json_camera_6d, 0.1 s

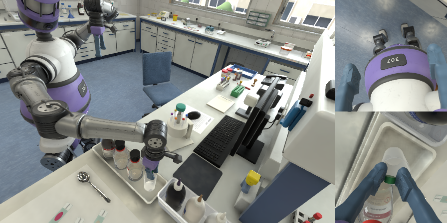R -57 234 636, -11 78 61, -41 52 -75, 14. L -348 -318 867, -11 79 61, 10 62 -78, 100. Camera 1609, 11 -79 -61
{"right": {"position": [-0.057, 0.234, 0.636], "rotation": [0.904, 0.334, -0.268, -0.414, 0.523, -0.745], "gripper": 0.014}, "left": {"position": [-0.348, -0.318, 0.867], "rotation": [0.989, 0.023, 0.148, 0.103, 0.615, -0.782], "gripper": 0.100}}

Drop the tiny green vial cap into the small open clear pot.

{"right": {"position": [-0.060, 0.241, 0.634], "rotation": [0.905, 0.333, -0.266, -0.411, 0.518, -0.750], "gripper": 0.007}, "left": {"position": [-0.348, -0.318, 0.867], "rotation": [0.989, 0.023, 0.147, 0.102, 0.615, -0.782], "gripper": 0.100}}
